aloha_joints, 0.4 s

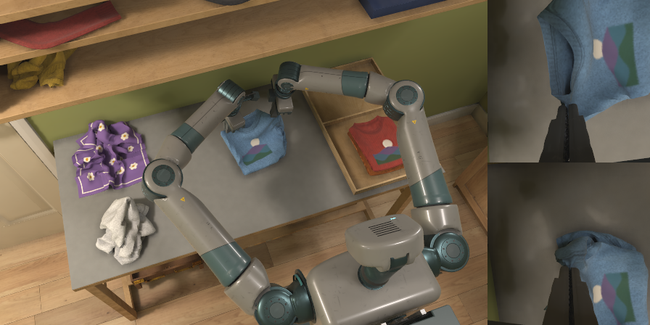R joints 109 12 -103 74 -78 77 -21, 730 -3 934, 20 7 -98, -97 16 -19, 2. L joints 110 30 -104 86 97 -81 -23, 719 173 935, 21 1 -98, -96 -21 -21, 2. Torso joints 553. Base. Camera -106 368 2191, 47 -14 -87, -30 -95 -1
[1.925, 0.521, -1.813, 1.510, 1.699, -1.413, -0.395, 0.02, 1.902, 0.205, -1.802, 1.293, -1.362, 1.348, -0.362, 0.02, 0.553, 0.000, 0.000, 0.000]

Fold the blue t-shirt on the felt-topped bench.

[1.938, 0.529, -1.824, 1.533, 1.703, -1.404, -0.387, 0.00, 1.910, 0.216, -1.801, 1.323, -1.365, 1.344, -0.347, 0.00, 0.554, 0.000, 0.000, 0.000]
